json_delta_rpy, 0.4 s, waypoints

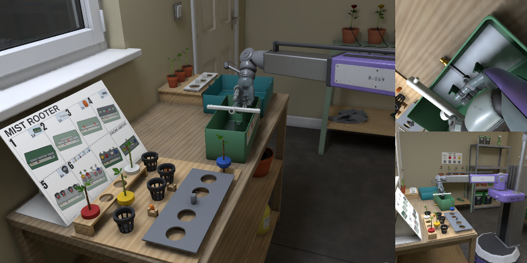R 697 -145 132, -7 100 -7, 1 -7 -100, 26, tips 15 27 122, 23 68 123, 7 69 122, -9 31 78, -18 32 70. Camera 338 1007 616, 37 -82 -44, -92 -39 -5

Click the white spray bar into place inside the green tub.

{"arm": {"position": {"x": 0.0, "y": 0.0, "z": -2.0}, "rotation": {"roll": 0.4, "pitch": 0.2, "yaw": -0.2}, "thumb": {"thumb_x": 0.2, "thumb_y": 0.6, "thumb_z": -0.3}, "index": {"index_x": 0.0, "index_y": -0.7, "index_z": 0.0}, "middle": {"middle_x": 0.0, "middle_y": -0.7, "middle_z": -0.1}, "ring": {"ring_x": 0.0, "ring_y": 0.0, "ring_z": -1.0}, "little": {"little_x": 0.3, "little_y": 0.1, "little_z": 0.7}}}
